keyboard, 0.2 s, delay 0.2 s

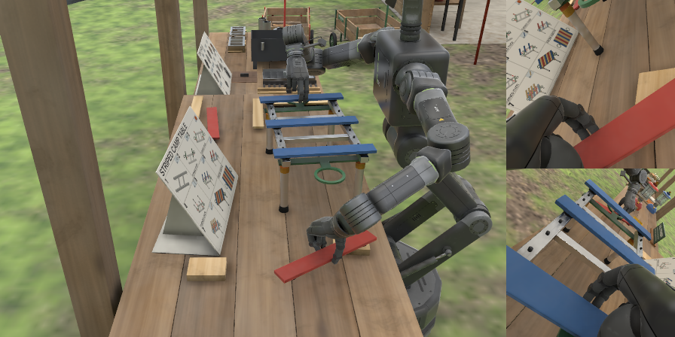R 164 699 1701, 0 100 -3, 9 -3 -100, 42, tips 15 18 125, 23 75 126, 6 75 126, -10 42 56, -22 41 51. L 178 836 1000, -1 100 2, 54 3 -84, 40, tips 15 -18 124, 24 -73 125, 7 -73 125, -10 -43 56, -22 -42 51. Base. Camera 1717, -1 51 86, 100 1 0

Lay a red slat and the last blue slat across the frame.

R> r4 z9 thumb 0 -5 0 index 0 4 0 middle 0 4 0 ring 0 0 2 L> x15
